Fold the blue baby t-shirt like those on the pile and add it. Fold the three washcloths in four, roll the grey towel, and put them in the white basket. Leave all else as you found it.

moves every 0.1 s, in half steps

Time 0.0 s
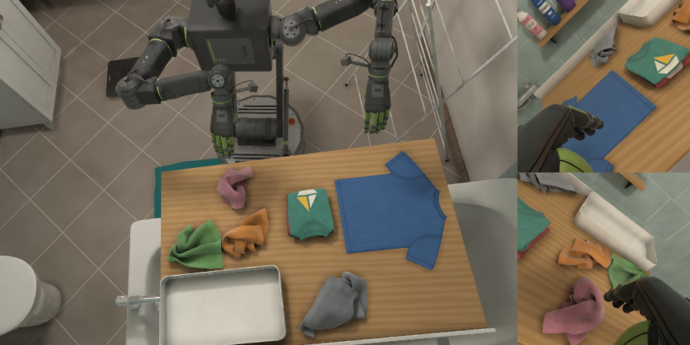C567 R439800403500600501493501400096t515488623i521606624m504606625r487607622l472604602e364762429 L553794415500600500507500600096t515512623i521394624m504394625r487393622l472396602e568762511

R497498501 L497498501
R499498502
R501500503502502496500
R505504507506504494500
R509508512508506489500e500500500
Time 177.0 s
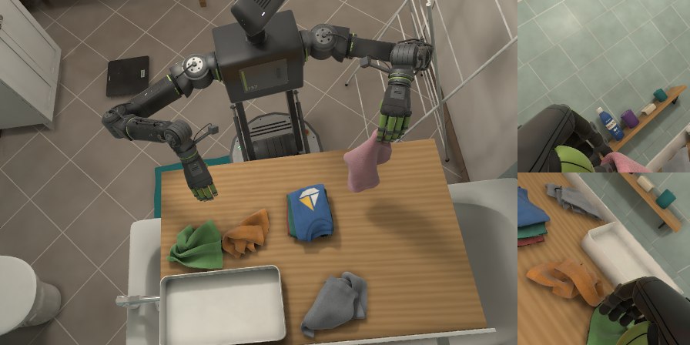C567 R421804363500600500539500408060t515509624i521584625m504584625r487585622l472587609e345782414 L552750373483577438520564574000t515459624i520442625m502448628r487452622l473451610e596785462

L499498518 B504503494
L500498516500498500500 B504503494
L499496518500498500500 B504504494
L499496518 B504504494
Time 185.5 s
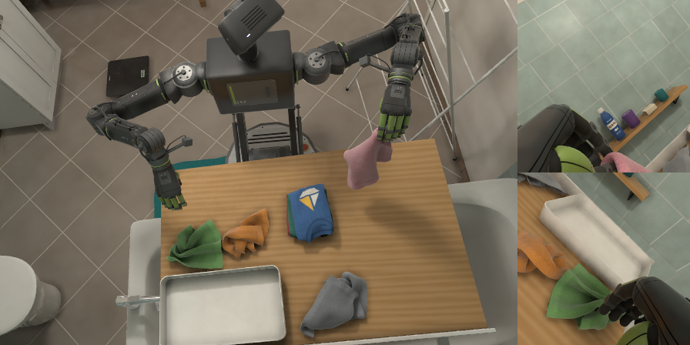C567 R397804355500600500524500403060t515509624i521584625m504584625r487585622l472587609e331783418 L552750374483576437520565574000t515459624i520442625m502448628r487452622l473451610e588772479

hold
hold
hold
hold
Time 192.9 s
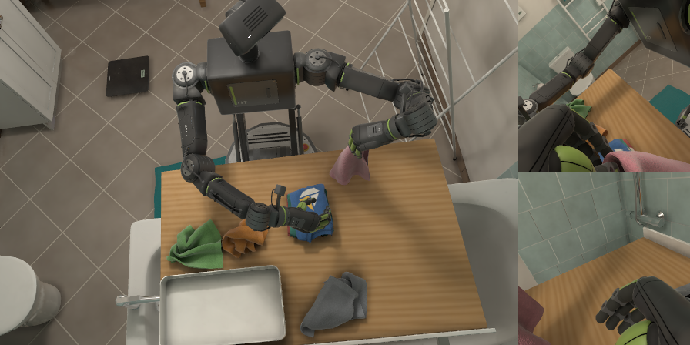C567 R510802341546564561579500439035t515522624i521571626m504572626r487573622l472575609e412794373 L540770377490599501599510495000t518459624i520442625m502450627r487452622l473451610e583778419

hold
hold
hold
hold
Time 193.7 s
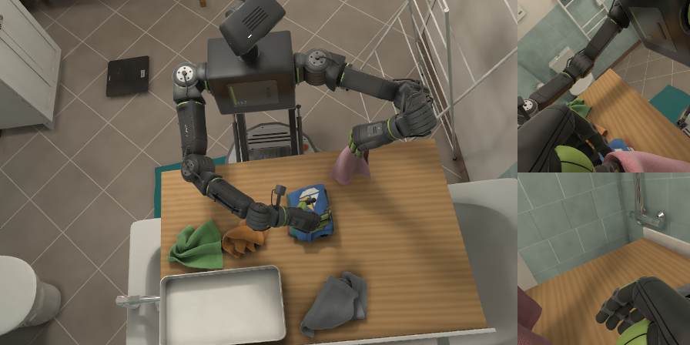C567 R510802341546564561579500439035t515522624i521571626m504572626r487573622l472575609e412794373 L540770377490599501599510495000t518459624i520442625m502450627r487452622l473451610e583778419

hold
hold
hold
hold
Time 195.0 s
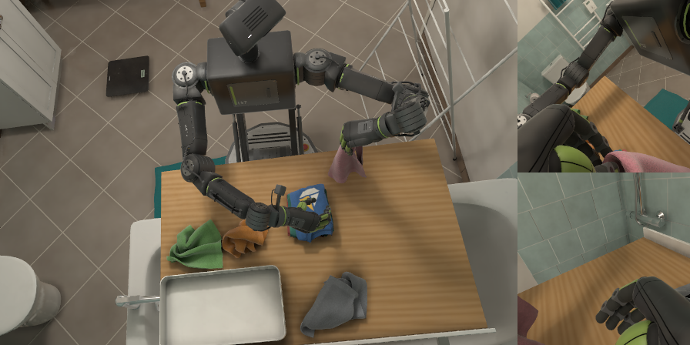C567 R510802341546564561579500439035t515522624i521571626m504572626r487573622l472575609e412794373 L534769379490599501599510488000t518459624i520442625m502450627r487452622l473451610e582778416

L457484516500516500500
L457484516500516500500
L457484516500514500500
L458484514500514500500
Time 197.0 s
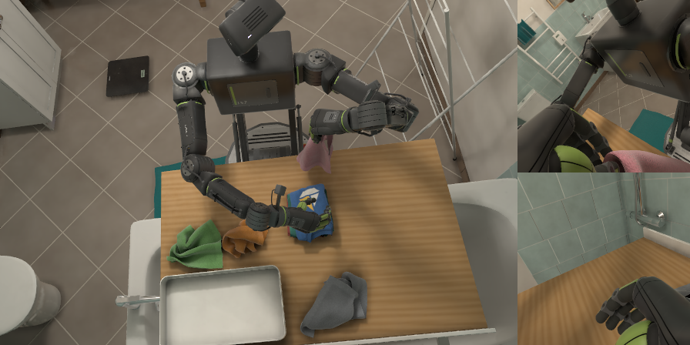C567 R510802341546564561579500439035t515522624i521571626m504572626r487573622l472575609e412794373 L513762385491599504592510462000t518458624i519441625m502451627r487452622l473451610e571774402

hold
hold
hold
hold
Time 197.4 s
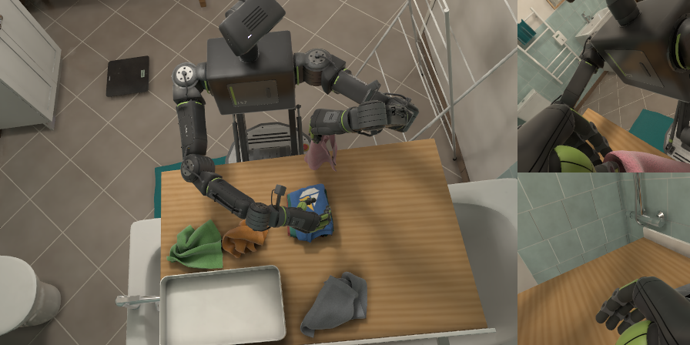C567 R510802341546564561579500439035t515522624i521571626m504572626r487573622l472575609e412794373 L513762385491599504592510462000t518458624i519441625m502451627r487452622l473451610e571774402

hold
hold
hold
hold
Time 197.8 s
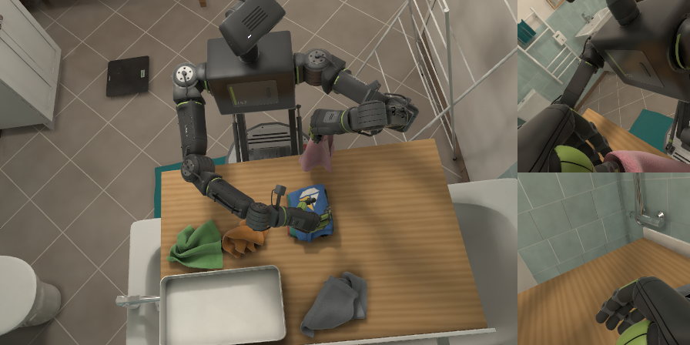C567 R510802341546564561579500439035t515522624i521571626m504572626r487573622l472575609e412794373 L513762385491599504592510462000t518458624i519441625m502451627r487452622l473451610e571774402

hold
hold
hold
hold
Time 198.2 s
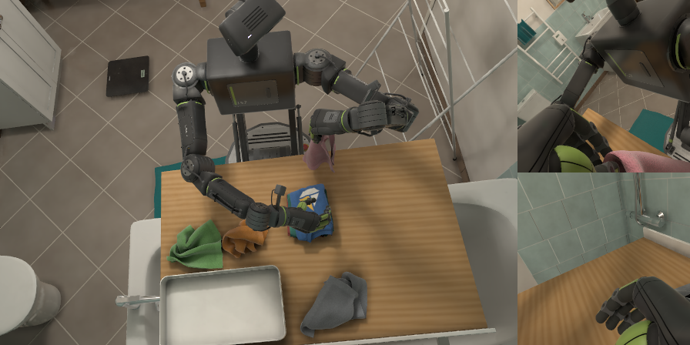C567 R510802341546564561579500439035t515522624i521571626m504572626r487573622l472575609e412794373 L513762385491599504592510462000t518458624i519441625m502451627r487452622l473451610e571774402

hold
hold
hold
hold
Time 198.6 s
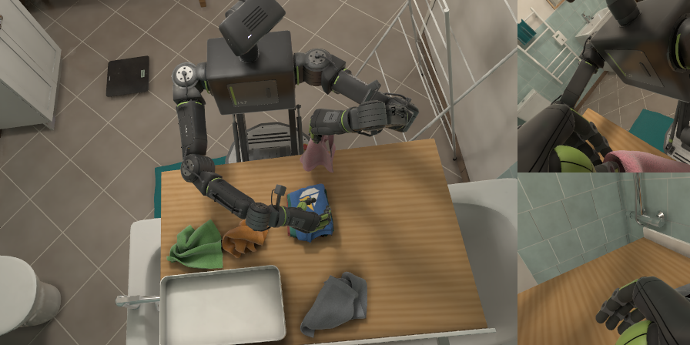C567 R510802341546564561579500439035t515522624i521571626m504572626r487573622l472575609e412794373 L513762385491599504592510462000t518458624i519441625m502451627r487452622l473451610e571774402

hold
hold
hold
hold
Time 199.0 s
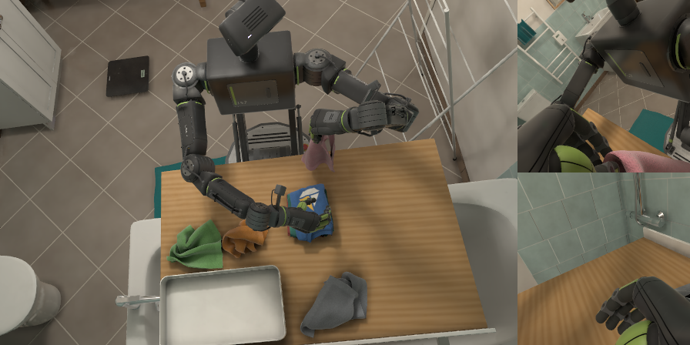C567 R510802341546564561579500439035t515522624i521571626m504572626r487573622l472575609e412794373 L513762385491599504592510462000t518458624i519441625m502451627r487452622l473451610e571774402

hold
hold
hold
hold
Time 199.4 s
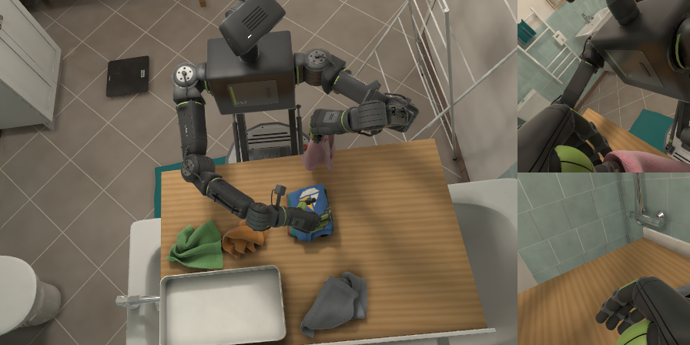C567 R510802341546564561579500439035t515522624i521571626m504572626r487573622l472575609e412794373 L513762385491599504592510462000t518458624i519441625m502451627r487452622l473451610e571774402

hold
hold
hold
hold
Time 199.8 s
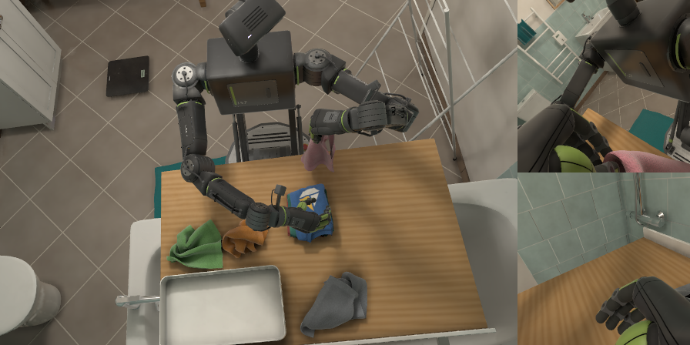C567 R510802341546564561579500439035t515522624i521571626m504572626r487573622l472575609e412794373 L513762385491599504592510462000t518458624i519441625m502451627r487452622l473451610e571774402

hold
hold
hold
hold
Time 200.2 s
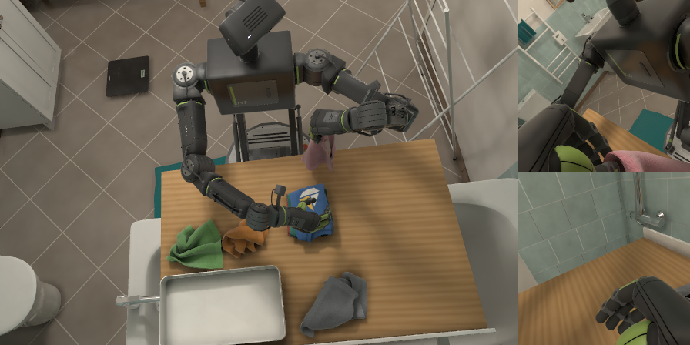C567 R510802341546564561579500439035t515522624i521571626m504572626r487573622l472575609e412794373 L513762385491599504592510462000t518458624i519441625m502451627r487452622l473451610e571774402

hold
hold
hold
hold
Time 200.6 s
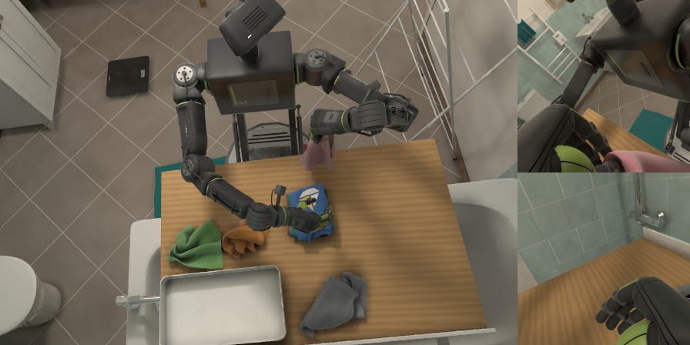C567 R510802341546564561579500439035t515522624i521571626m504572626r487573622l472575609e412794373 L513762385491599504592510462000t518458624i519441625m502451627r487452622l473451610e571774402

hold
hold
hold
hold
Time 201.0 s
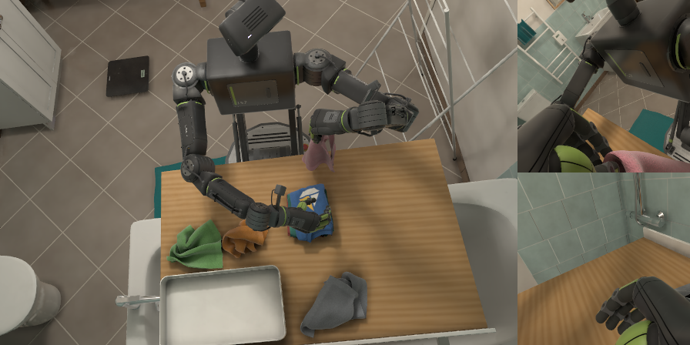C567 R510802341546564561579500439035t515522624i521571626m504572626r487573622l472575609e412794373 L513762385491599504592510462000t518458624i519441625m502451627r487452622l473451610e571774402

hold
hold
hold
hold
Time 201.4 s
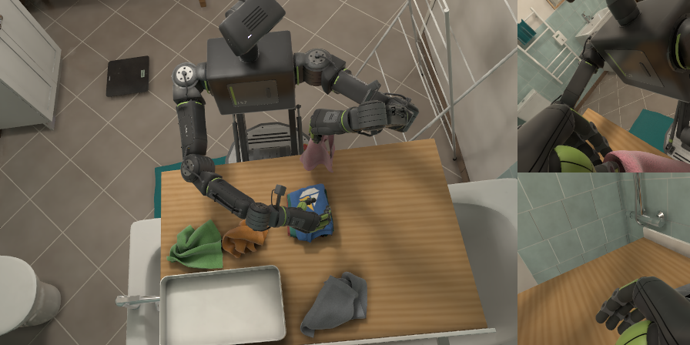C567 R510802341546564561579500439035t515522624i521571626m504572626r487573622l472575609e412794373 L513762385491599504592510462000t518458624i519441625m502451627r487452622l473451610e571774402

hold
hold
hold
hold
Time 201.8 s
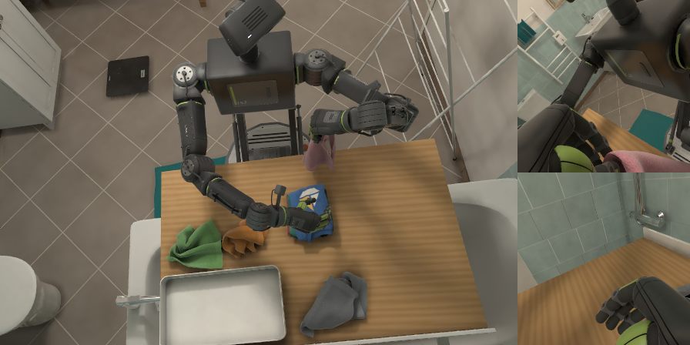C567 R510802341546564561579500439035t515522624i521571626m504572626r487573622l472575609e412794373 L513762385491599504592510462000t518458624i519441625m502451627r487452622l473451610e571774402

hold
hold
hold
hold
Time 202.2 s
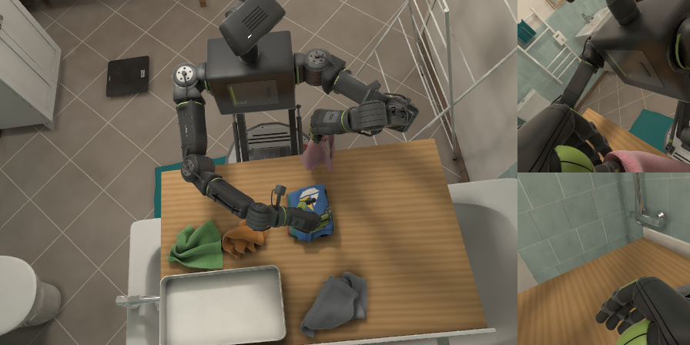C567 R510802341546564561579500439035t515522624i521571626m504572626r487573622l472575609e412794373 L513762385491599504592510462000t518458624i519441625m502451627r487452622l473451610e571774402

hold
hold
hold
hold
hold
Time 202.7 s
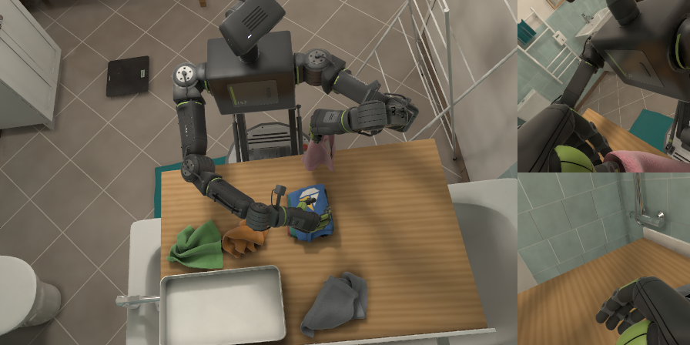C567 R510802341546564561579500439035t515522624i521571626m504572626r487573622l472575609e412794373 L513762385491599504592510462000t518458624i519441625m502451627r487452622l473451610e571774402

hold
hold
R490494510497490501500t501503500i500498500m500499500r500497500l500497500 L482498504498506499500e494494494
R482492520496480500500t501509498i500495499m500497499 L467496507498512499500
R478490524496478500500t501505499i500497499m500498499e501488498 L459494508499512497500
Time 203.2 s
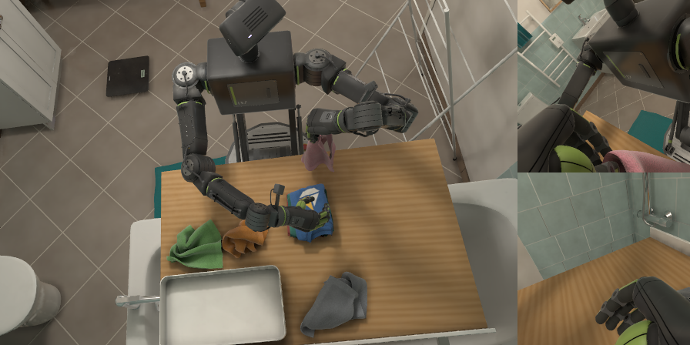C567 R508802342543565562582500443032t515524624i521570626m504572626r487571622l472573609e412793373 L511762385491600504591510459000t518458624i519441625m502451627r487452622l473451610e570773400

R476490523495478502500t500499500i501500500m500498500e497478496 L458494507499512497500
R476490523495478502500e500478496 L459496505498514499500
R478490524495478502500i500501501 L460496506498514499500
R479490523496476503500 L462496507498512499500
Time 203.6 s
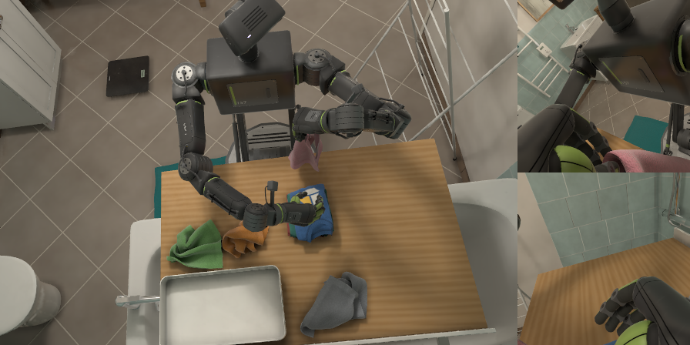C567 R503800348530569566592499460029t515525624i521569625m504569625r487570622l472572609e411790372 L502761386493600504586508449000t519458624i519441625m502451627r487452622l473451610e564771395

R479490523496476503500 L462496507500512500500
R478490524495478502500e502478496 L460494506500512500500
R478490524495478502500e499476497 L459494508498514499500
R476490523495476502500 L459494508499514497500
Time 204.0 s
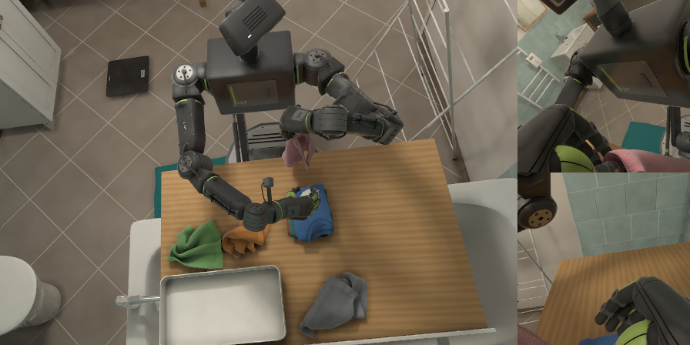C567 R498798352517571568597499477030t515525624i521569626m504569625r487570622l472572609e412786372 L494760387494600504580507441000t519458624i519441625m502451627r487452622l473451610e557769390

R478490524496476500500 L459494508499512497500
R480490525496478500500e504480497 L460496506498512499500
R480490525495478502500e501476498 L462496507498512499500
R478490524495478502500e504476500 L462496507498514499500e480494491
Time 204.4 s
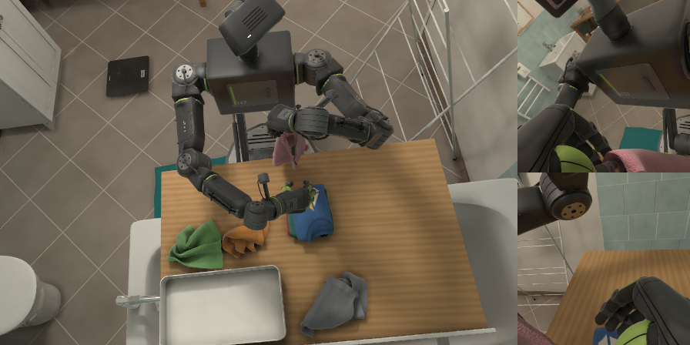C567 R494797357506574568600499492030t515525624i521569626m504569625r487570622l472572609e412782372 L486760388495600504575506434000t519458624i519441625m502451626r487452622l473451610e549767386

R479492523496478503500e504480500 L462496507498512499500e466488486
R485492515e503484499 L477494506500508500500
R494496506500496500500 L491498504
L499498502500500500500
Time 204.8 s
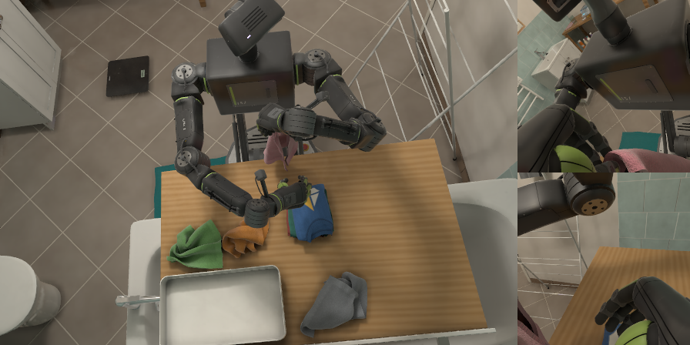C567 R490796360497575566600500504030t515525624i521569626m504569625r487570622l472572609e412779372 L480759389496600504570506429000t519458623i519441625m502451626r487452622l473451610e544765384

hold
hold
hold
hold
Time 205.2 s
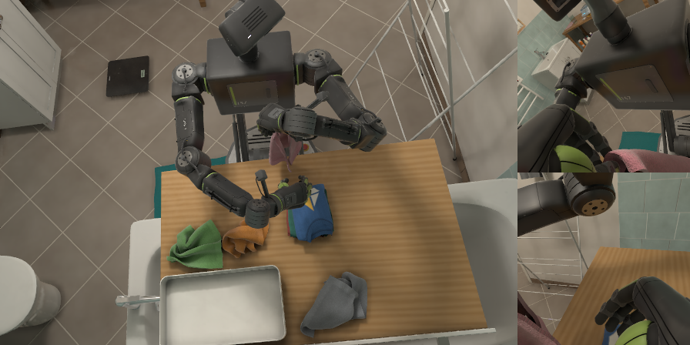C567 R490796360497575566600500505030t515525624i521569626m504569625r487570622l472572609e412779372 L481759389496600504570505429000t519458623i519441625m502451626r487452622l473451610e544765384

hold
hold
hold
hold
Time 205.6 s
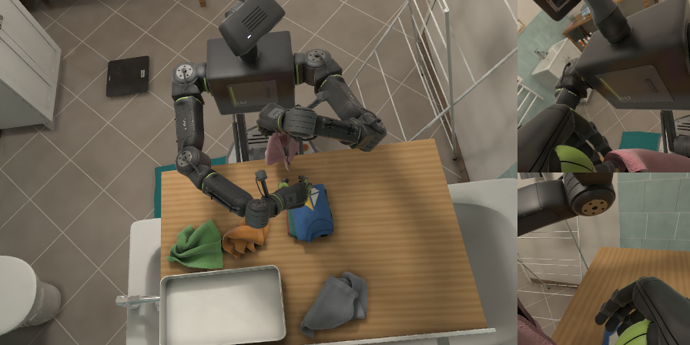C567 R490796360497575566600500504030t515525624i521569626m504569625r487570622l472572609e412779372 L481759389496600504570505429000t519458623i519441625m502451626r487452622l473451610e544765384

hold
hold
hold
hold
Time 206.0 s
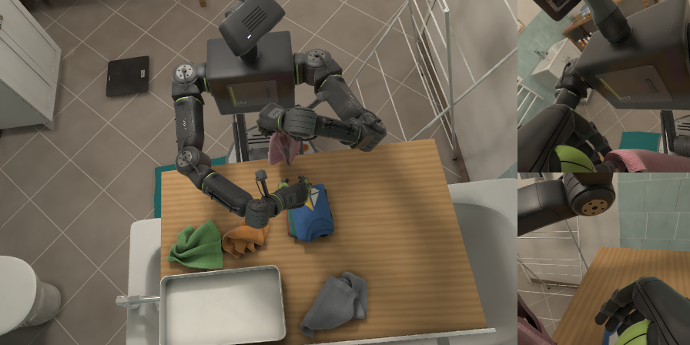C567 R490796360497575566600500504030t515525624i521569626m504569625r487570622l472572609e412779372 L481759389496600504570505429000t519458623i519441625m502451626r487452622l473451610e544765384

hold
hold
hold
hold
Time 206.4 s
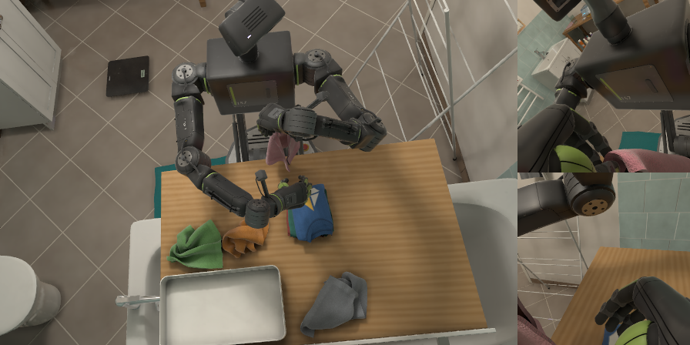C567 R490796360497575566600500504030t515525624i521569626m504569625r487570622l472572609e412779372 L481759389496600504570505429000t519458623i519441625m502451626r487452622l473451610e544765384

hold
hold
hold
hold
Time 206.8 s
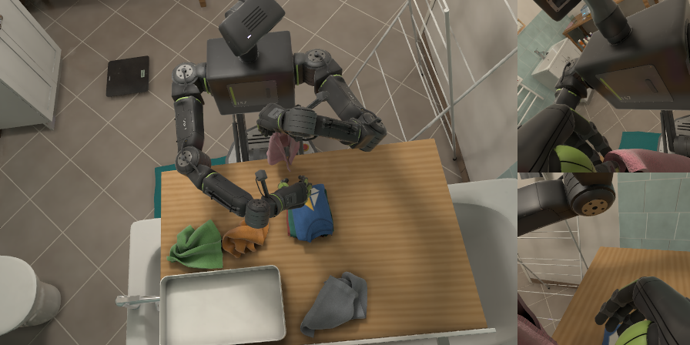C567 R490796360497575566600500504030t515525624i521569626m504569625r487570622l472572609e412779372 L481759389496600504570505429000t519458623i519441625m502451626r487452622l473451610e544765384

hold
hold
hold
hold
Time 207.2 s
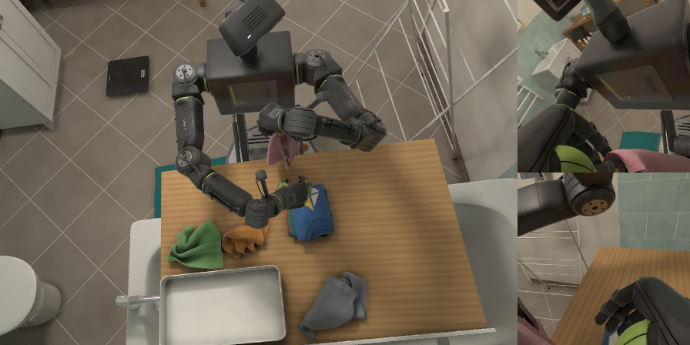C567 R490796360497575566600500504030t515525624i521569626m504569625r487570622l472572609e412779372 L481759389496600504570505429000t519458623i519441625m502451626r487452622l473451610e544765384

hold
hold
hold
hold
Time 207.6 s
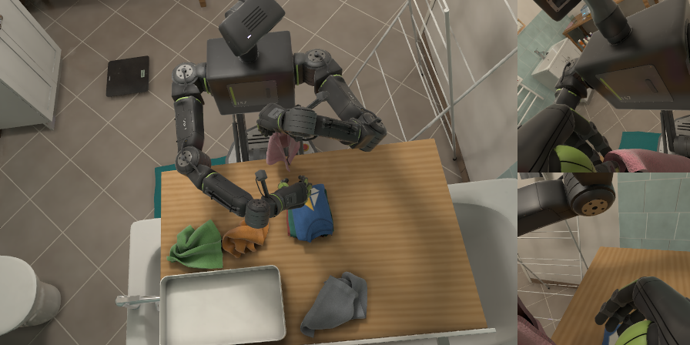C567 R490796360497575566600500504030t515525624i521569626m504569625r487570622l472572609e412779372 L481759389496600504570505429000t519458623i519441625m502451626r487452622l473451610e544765384

hold
hold
hold
R497508514502496501500
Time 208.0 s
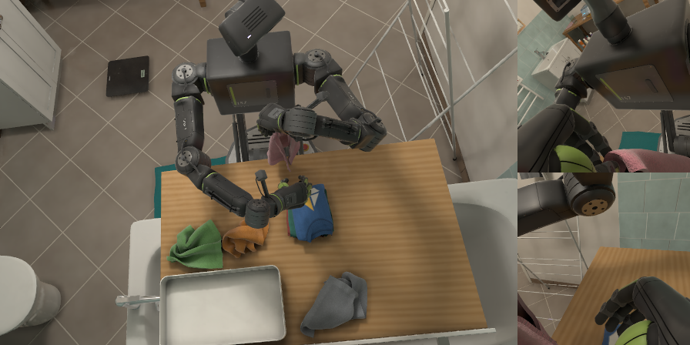C567 R490796360497575566600500504030t515525624i521569626m504569625r487570622l472572609e412779372 L481759389496600504570505429000t519458623i519441625m502451626r487452622l473451610e544765384

R495516527502492501500
R493520530504492500500
R492520527504492500500
R494520528504492500500
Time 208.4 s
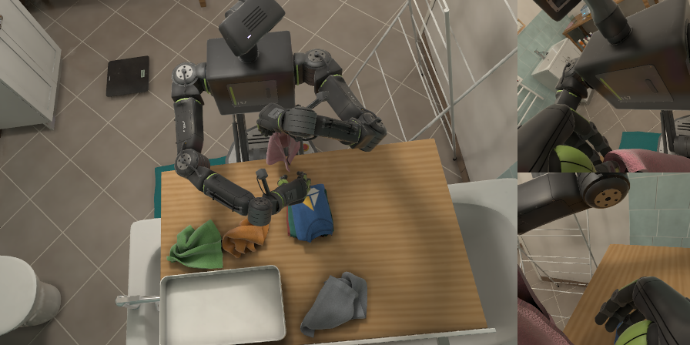C567 R489800365493573568599500510030t515525624i521569626m504569625r487570622l472572609e411784372 L481759389496600504570505429000t519458623i519441625m502451626r487452622l473451610e544765384

R495518527504492500500
R495514522
R495510518500498500500
R497510514
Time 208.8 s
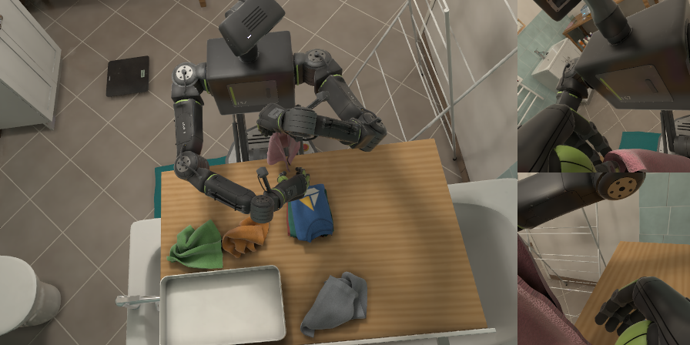C567 R488804370490572569599500514030t515525624i521569626m504569625r487570622l472572609e409787372 L481759389496600504570505429000t519458623i519441625m502451626r487452622l473451610e544765384

R498510512
R497510514
R495510513
R495510513
